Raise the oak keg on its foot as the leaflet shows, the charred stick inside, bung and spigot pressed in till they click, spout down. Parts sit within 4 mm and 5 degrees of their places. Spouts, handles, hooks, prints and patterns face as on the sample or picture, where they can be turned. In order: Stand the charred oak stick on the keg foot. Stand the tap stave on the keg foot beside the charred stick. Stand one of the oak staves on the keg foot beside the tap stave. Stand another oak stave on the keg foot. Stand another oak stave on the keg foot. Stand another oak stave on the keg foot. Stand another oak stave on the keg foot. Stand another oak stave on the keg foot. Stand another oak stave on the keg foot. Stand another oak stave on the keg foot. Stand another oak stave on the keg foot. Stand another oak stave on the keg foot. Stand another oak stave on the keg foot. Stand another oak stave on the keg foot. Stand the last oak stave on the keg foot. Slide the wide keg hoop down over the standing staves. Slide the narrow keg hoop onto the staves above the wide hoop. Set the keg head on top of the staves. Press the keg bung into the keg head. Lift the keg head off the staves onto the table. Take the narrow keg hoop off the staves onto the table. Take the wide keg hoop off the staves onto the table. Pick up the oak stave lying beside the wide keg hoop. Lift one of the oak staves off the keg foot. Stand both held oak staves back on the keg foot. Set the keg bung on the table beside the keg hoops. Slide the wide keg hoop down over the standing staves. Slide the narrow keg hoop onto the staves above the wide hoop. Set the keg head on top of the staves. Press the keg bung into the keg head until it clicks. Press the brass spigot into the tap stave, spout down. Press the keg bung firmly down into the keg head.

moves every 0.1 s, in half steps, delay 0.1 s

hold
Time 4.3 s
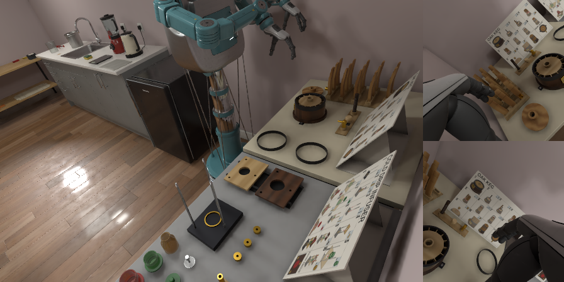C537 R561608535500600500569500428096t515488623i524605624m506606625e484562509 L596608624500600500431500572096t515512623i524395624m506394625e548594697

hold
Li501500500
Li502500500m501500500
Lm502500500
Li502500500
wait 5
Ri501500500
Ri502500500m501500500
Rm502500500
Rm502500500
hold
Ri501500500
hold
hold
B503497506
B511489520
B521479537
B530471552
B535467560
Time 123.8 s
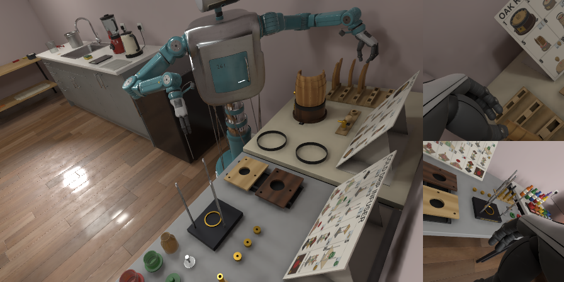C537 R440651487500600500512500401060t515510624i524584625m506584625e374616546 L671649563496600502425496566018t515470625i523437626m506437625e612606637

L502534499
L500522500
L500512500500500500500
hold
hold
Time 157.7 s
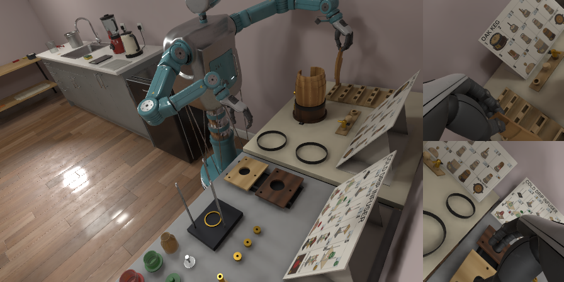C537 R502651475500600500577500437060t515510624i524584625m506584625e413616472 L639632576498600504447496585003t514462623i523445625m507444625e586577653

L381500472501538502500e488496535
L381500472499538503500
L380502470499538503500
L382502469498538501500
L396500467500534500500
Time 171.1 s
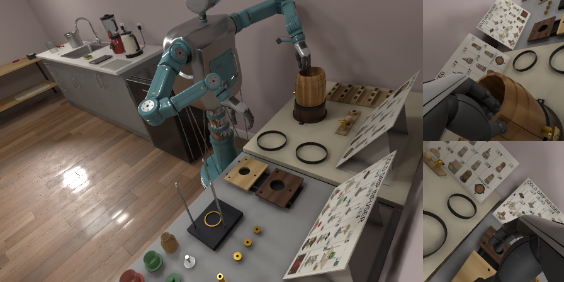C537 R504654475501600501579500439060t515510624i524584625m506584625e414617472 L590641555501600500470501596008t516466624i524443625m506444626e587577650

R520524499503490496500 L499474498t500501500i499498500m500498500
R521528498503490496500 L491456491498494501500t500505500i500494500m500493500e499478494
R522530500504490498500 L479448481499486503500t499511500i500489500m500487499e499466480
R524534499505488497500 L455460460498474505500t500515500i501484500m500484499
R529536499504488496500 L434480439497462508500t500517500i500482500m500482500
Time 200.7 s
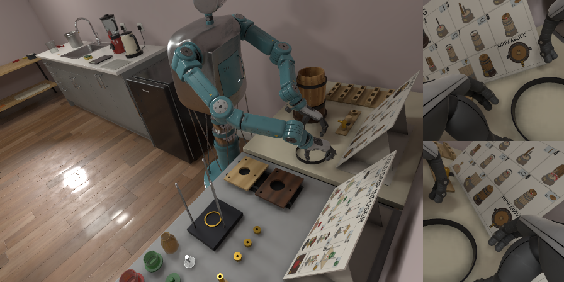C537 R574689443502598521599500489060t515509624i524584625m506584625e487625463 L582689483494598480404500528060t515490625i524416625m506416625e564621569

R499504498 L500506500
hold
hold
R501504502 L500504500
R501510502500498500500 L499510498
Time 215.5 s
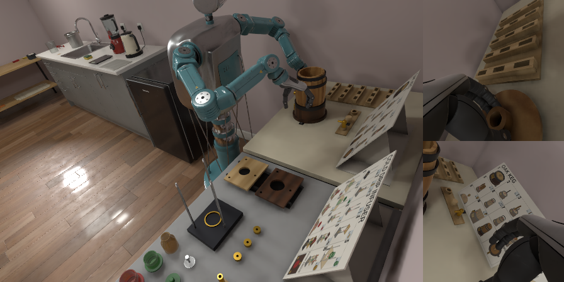C537 R562641476500600500598500481068t515505625i524588626m506588626e473608449 L617693598500600500400500493032t515477624i524430626m507430625e577610659

L499456498
L497436495502502499500
L495414485502506499500e504464512
L492402475500508500500e506460508
L488396466500510500500
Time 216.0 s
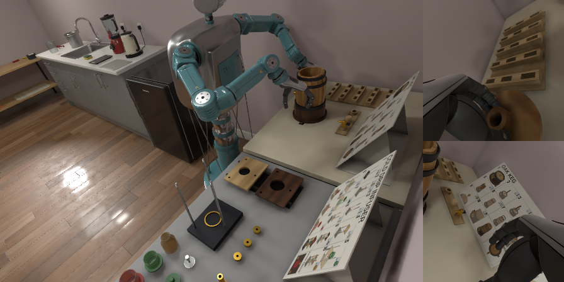C537 R562641476500600500598500481068t515505625i524588626m506588626e473608449 L616677595500600500400500495032t515477624i524430626m507430625e578603662

L486394462500512500500
L485392461500512500500
L485392461500512500500
L484394459501512502500
L485398456501514502500
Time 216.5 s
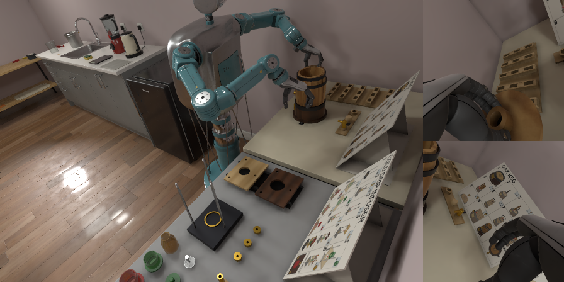C537 R562641476500600500598500481068t515505625i524588626m506588626e474608449 L612649585501600500400501506032t515477624i524430626m507430625e581596659

L482410451500516500500
L480424445500518500500e528480457
Re498494496 L475444436500520500500e530484447
L473462427500522500500e530492438
L469482415500526500500
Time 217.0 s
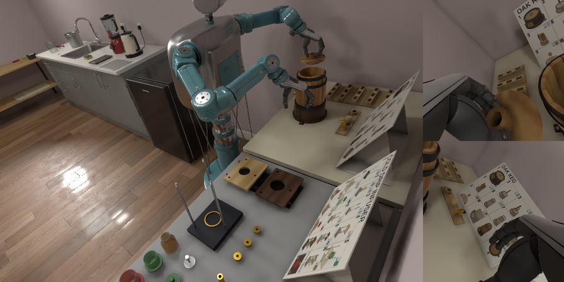C537 R562641476500600500598500481068t515505625i524588626m506588626e473607449 L607629571500600500402500522032t515477624i524430626m507430625e588593647

L466496410500528500500
L468504413498528501500
L470504421498526501500
L474504435500520500500
L480502450500516500500
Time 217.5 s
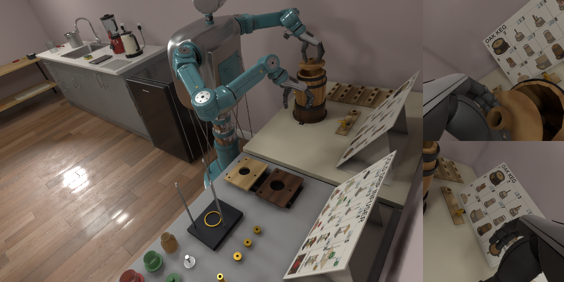C537 R562641476500600499598500481068t515505625i524588626m506588626e474607449 L598628549500600500411500545032t515477624i524430626m507430625e593595629

L488502466500512500500
L492500479
L496500491498502501500
hold
hold
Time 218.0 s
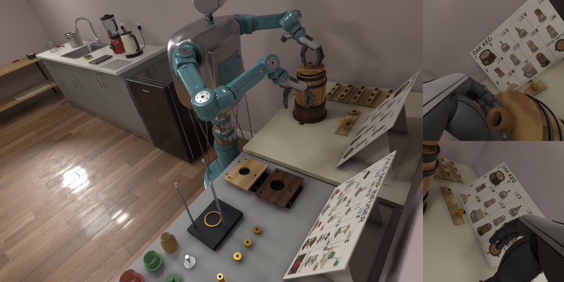C537 R562641476500600500598500481068t515505625i524588626m506588626e473607449 L596629542500600500414500551032t515477624i524430626m507430625e593596624

hold
L501500502
L501502502497500499500
L501506502496500500500e499498512
L500510500496500500500
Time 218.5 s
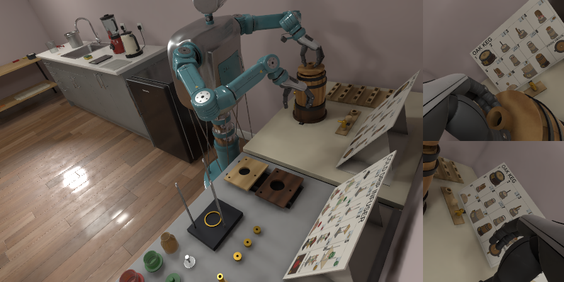C537 R562641476500600500598500481068t515505625i524588626m506588626e473607449 L596630542500600499414501551032t515477624i524430626m507430625e593596626

L500512500496500502500
L498514501
L500512500
L500508500
L500504500
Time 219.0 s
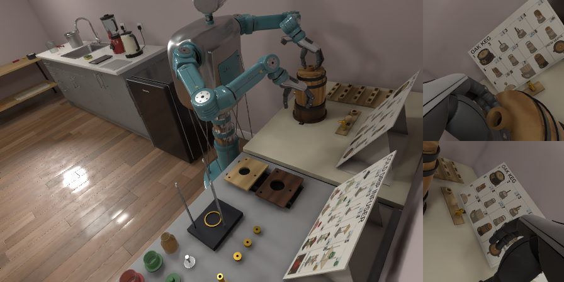C537 R562641476500600500598500481068t515505625i524588626m506588626e473607449 L596633542499600497414501551032t515477624i524430626m507430625e593597627

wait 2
L500502500t501493499i500504499m500503499
L500500500t500501500i500501500m500501500
Li500499500m500499500
Lt500501500i500498500m500498500
Lt500501500i500497500m500497500
Lt500503500i500497500m500497500
Lt500509500i500491500m500492500
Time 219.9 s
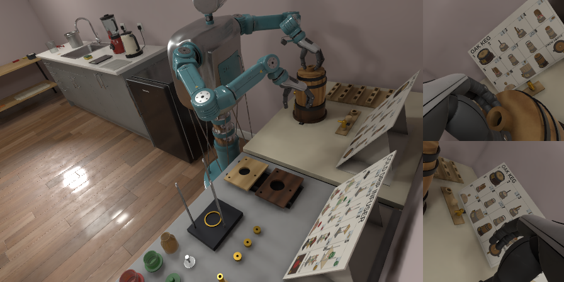C537 R562641476500600500598500481068t515505625i524588626m506588626e473607449 L596633542499600497414501551038t515480624i524427626m507427625e593597627

Lt500509500i500490500m500491500
hold
hold
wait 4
L500498500
hold
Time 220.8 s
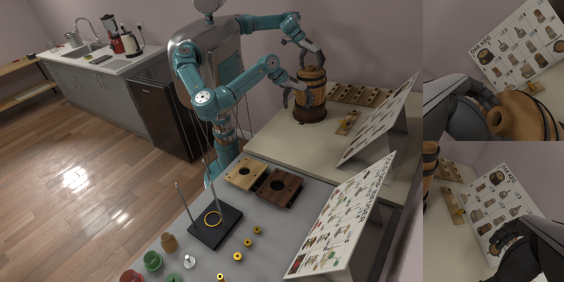C537 R562641476500600500598500481068t515505625i524588626m506588626e473607449 L596633542499600497414501551056t515489624i524417626m507418625e593597627

L500494500
L500490500
L501478502
L503464505
L511458522
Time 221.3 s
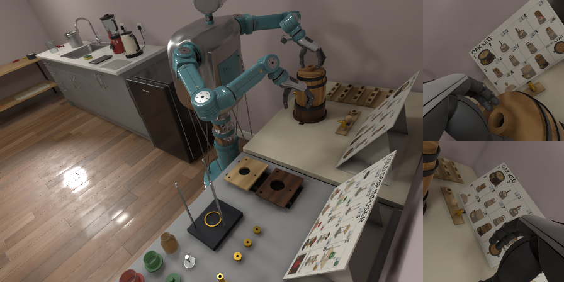C537 R562641476500600500598500481068t515505625i524588626m506588626e473607449 L596629542499600497414501551056t515489624i524417626m507418625e593595627

L521464543
L532476565
L541488582
L545496591
L547496595e459484598
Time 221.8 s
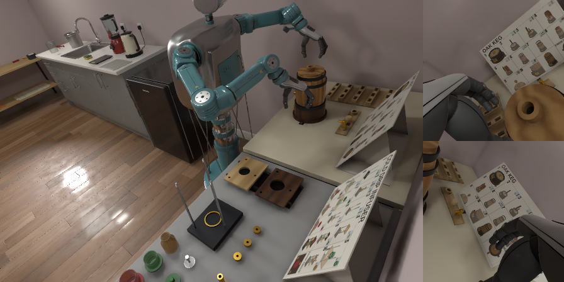C537 R562641476500600500598500481068t515505625i524588626m506588626e473607449 L604622558499600497414501551056t515489624i524417626m507418625e589592646

L546496593e454480592
L545496591
L541498582
L534500568
L525498550
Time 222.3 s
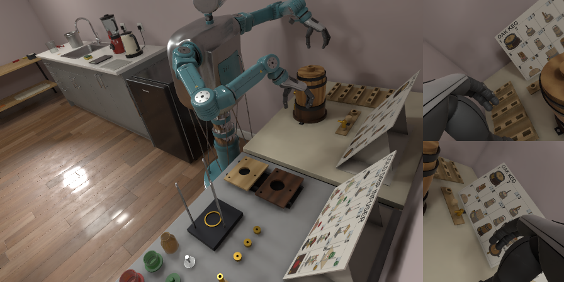C537 R562641476500600500598500481068t515505625i524588626m506588626e473607449 L616622583499600497414501551056t515489624i524417626m507418625e577588666

L516498532
L509500518
hold
hold
hold
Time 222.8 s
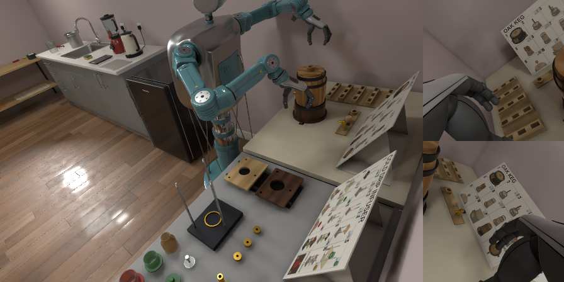C537 R562641476500600500598500481068t515505625i524588626m506588626e473607449 L618622587499600497414501551056t515489624i524417626m507418625e574587670

R500482500
R500460500
R500432500
R500414500
R500422500
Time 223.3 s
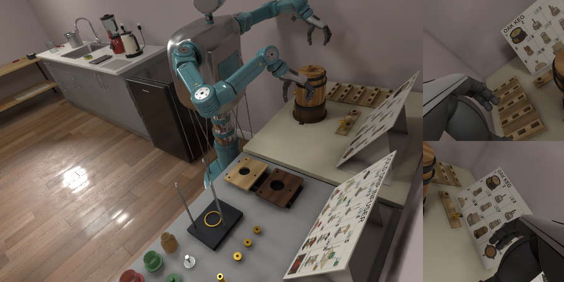C537 R562628476500600499598500481068t515505625i524588626m506588626e476601448 L618622587499600497414501551056t515489624i524417626m507418625e574587669

R501448502
R500476500
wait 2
R500500500
hold
B499498505
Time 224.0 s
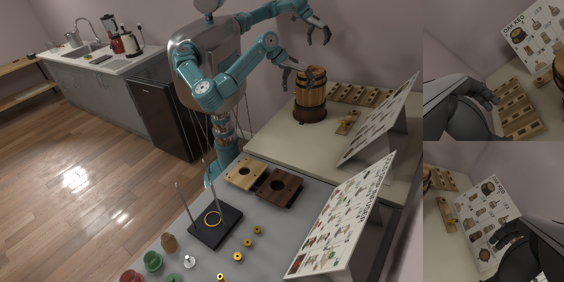C537 R562621476500600500598500481068t515505625i524588626m506588626e477598448 L618622587499600497414501551056t515489624i524417626m507418625e574587669

B497495514
B496490524
B494486533
B493483542
B492479550
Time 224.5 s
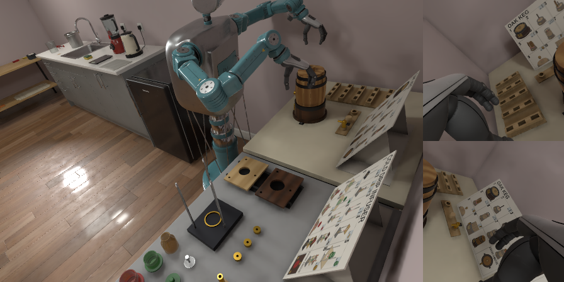C537 R566621481500600500599500490068t515505625i524588626m506588626e485598446 L612622596499600497410501544056t515489624i524417626m507418625e559587676

B491476558
B489473564
B489471570
B489469574
B488468577
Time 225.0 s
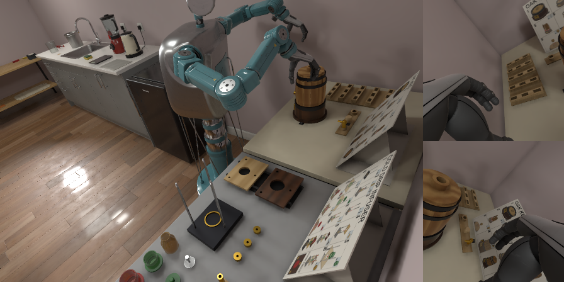C537 R574621496500600499599500513068t515505625i524588626m506588626e505598443 L592622620500600497402501521056t515489624i524417626m507418625e519587684

B488468579
B488467580
B488467580
B488468578
B489469575
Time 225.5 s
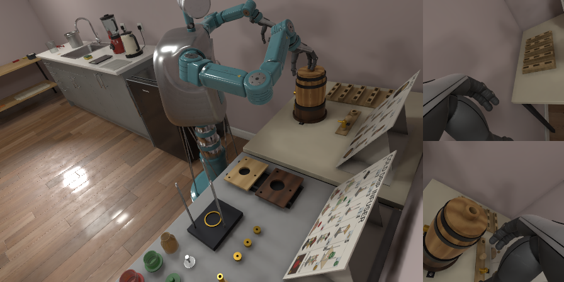C537 R578621518500600499591500543068t515505625i524588626m506588626e529598446 L559622641501600497400501491056t515489624i524417626m507418625e470587681

B489470571
B489473566
B490476560
B492479552
B493482544
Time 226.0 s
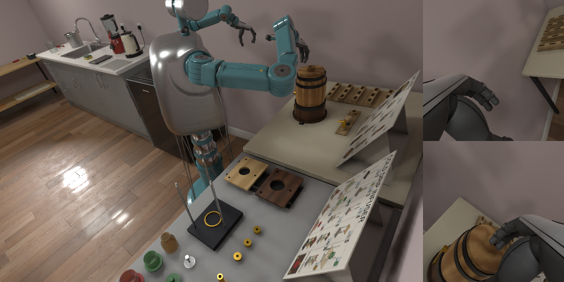C537 R577621536500600499577500564068t515505625i524588626m506588626e547598454 L527621650502600497406501466056t515489624i524417626m507418625e433587667

B494485536
B495489527
B497493517
hold
hold
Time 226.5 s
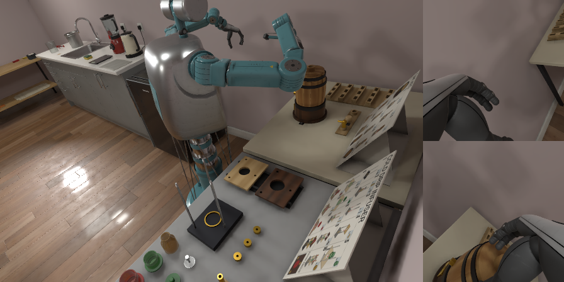C537 R575621544500600500570500572068t515505625i524588626m506588626e553598458 L514622652502600497410501456056t515489624i524417626m507418625e421587660

hold
hold
hold
hold
hold
Re498522510
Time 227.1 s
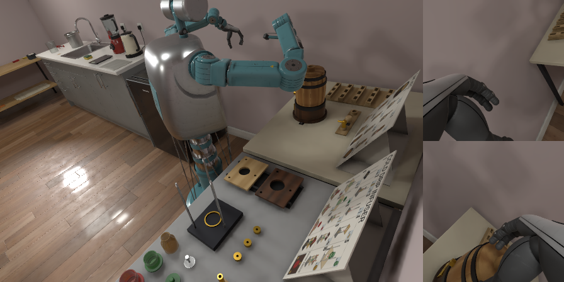C537 R576621543500600500570500572068t515505625i524588626m506588626e552598458 L514622652502600497410501456056t515489624i524417626m507418625e421587660

Re495546522
Re491558531
Re489560537
Re486558540
Re484556544
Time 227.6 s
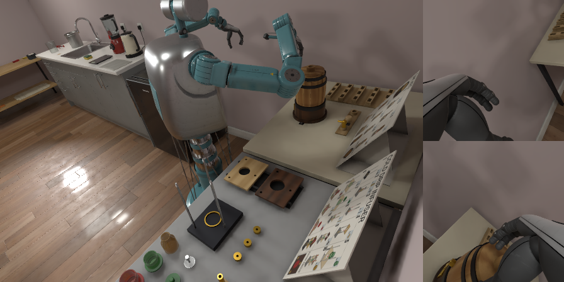C537 R576621543500600500570500572068t515505625i524588626m506588626e550612465 L514622652502600497410501456056t515489624i524417626m507418625e421587660

Re483552546
Re487534533
hold
hold
hold
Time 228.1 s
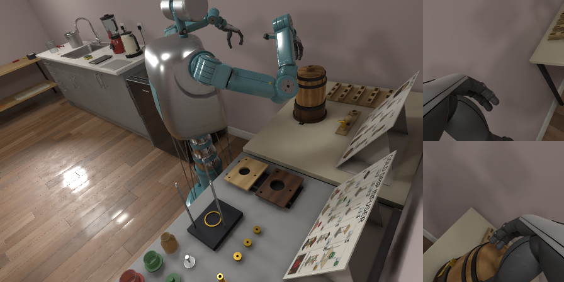C537 R576621543500600500570500572068t515505625i524588626m506588626e547619472 L514622652502600497410501456056t515489624i524417626m507418625e421587660

hold
R514500493500502500500t500501500i500498500m500497500
R534500479502504499500t500506500i500493500m500492500
R564500462501508497500t500510500i500489500m500488500
R587500446501512497500t500510500i500489500m500493500
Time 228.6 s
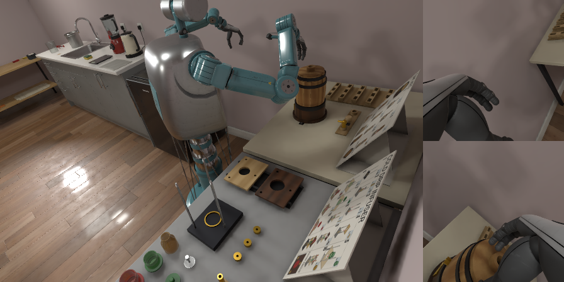C537 R583621539501600500572499569057t515510625i524582626m506581626e548618469 L514622652502600497410501456056t515489624i524417626m507418625e421587660

R601498439503512496500t500509500i500495500m500495500
R605500437503512496500t500502500i500497500m500497500
R606500434502514495500t500503500
R604502435502514495500t500503499i500497499m500497499
R596508441502514495500t501513498i500493499m500493498
